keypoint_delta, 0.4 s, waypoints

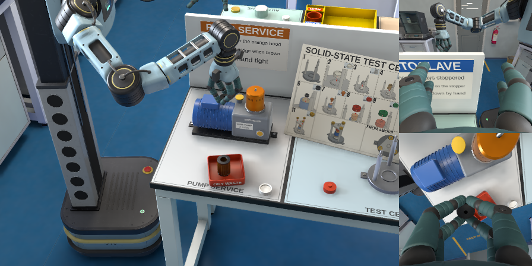R 28 1047 1324, -1 100 0, 80 1 -60, 0, tips 19 -6 129, 19 8 129, -19 7 129, -19 -7 129. L -16 957 1745, -24 11 -96, -97 1 24, 112, tips 19 66 131, 19 -66 131, -19 -66 131, -19 66 131. Base. Camera 2050, -3 67 74, 100 5 0

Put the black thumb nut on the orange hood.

R578482547500500493506500505t499511494i500483490m500482490r500518490 L500500500500500501500500500 B500500500
